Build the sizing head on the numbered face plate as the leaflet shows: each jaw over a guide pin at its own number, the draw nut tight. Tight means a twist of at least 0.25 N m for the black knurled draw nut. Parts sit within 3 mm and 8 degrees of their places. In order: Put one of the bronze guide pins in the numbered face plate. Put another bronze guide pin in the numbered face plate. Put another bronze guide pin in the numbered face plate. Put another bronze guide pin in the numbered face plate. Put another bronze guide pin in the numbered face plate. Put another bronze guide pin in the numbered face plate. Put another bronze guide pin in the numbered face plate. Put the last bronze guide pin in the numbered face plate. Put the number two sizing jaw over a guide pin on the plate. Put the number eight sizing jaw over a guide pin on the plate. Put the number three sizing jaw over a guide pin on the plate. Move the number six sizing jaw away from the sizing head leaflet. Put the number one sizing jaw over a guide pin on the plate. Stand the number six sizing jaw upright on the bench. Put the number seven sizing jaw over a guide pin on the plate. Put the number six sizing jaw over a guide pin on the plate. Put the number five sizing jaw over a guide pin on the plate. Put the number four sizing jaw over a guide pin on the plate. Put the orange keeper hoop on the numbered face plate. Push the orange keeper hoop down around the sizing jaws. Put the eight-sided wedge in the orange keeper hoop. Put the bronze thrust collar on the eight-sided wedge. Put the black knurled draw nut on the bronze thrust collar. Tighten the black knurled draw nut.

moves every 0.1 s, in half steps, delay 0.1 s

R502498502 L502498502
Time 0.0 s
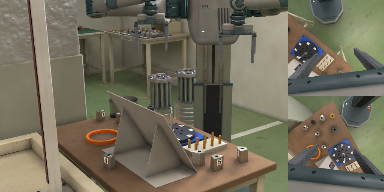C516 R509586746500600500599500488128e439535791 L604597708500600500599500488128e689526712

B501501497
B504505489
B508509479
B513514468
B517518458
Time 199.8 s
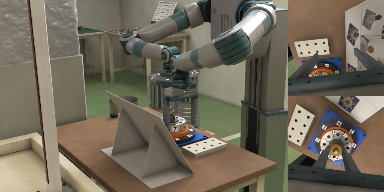C516 R528652698500600500417500556043e485581771 L535650643499600501418500442128e571554571

hold
hold
R502502502
R502504502
hold
R500502502500500500514
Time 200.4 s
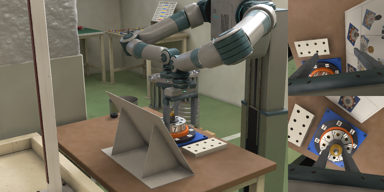C516 R528653698500600500417500556043e485581771 L535650643499600501418500442128e571554571

hold
hold
hold
R502496504
R504480506
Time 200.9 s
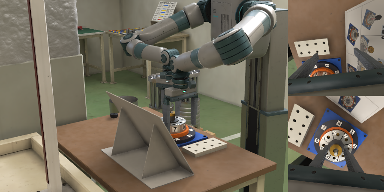C516 R528653698500600500417500556057e485581771 L535650643499600501418500442128e571554571

R505464510500496500500
R507460526500486500500e487466511
R508468546500476500500
R497480564500466500500
R478490575500462500500
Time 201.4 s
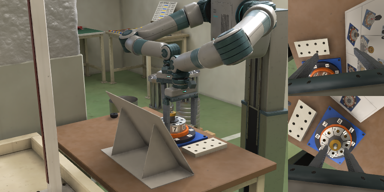C516 R529647705500600500410500545057e483576775 L535650643499600501418500442128e571554571

R446498585500458500500
R421506590500456500500
R405510595500454500500
R397514598500454500504e507448634
R397516600500452500500
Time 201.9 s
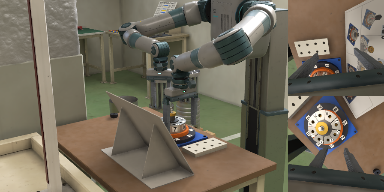C516 R512649724500600500401500514061e482568799 L534650643499600501418500442128e571554571

R397518600500452500500
R397520600500452500500
R397522598500452500500
R397524598500452502500
R397526598500450502500e530472579
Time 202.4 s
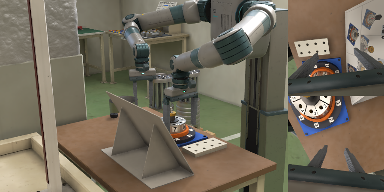C516 R492653742501600500401501484061e487560823 L535649643499600501418500442128e571554571

R397526598500450502500e528472567
R399528597500450500500
R401536595500452500500
R403544595500452502500
R405552591500452502500
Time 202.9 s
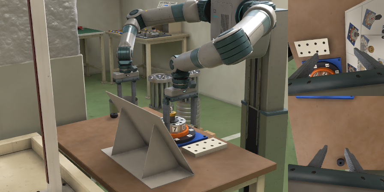C516 R471660761501600500413501451061e493557835 L534649643499600501418500442128e571554571

R412558587500454502500
R426556574500460502500
R441546557500468502500
R464528536500480502500
hold
